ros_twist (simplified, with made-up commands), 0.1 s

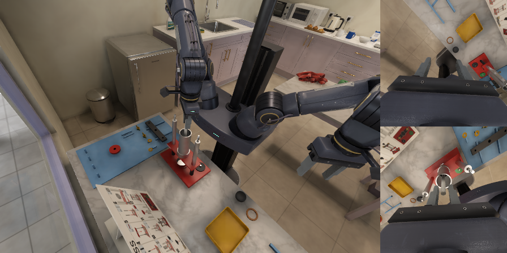R 357 21 302, 0 0 -100, -50 -87 0, 24. L 253 441 365, 0 0 -100, 65 -76 0, 63. Base. Camera 713 362 762, -53 -48 -70, -73 67 9

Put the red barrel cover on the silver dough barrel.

right_twist: {linear: {x: 0.000, y: -0.002, z: 0.070}, angular: {x: 0.00, y: 0.00, z: 0.00}}
right_gripper: {position: 0.064}
left_twist: {linear: {x: 0.000, y: 0.000, z: 0.000}, angular: {x: 0.00, y: 0.00, z: 0.00}}
left_gripper: {position: 0.063}
cmd_vel: {linear: {x: 0.000, y: 0.000}, angular: {z: 0.00}}
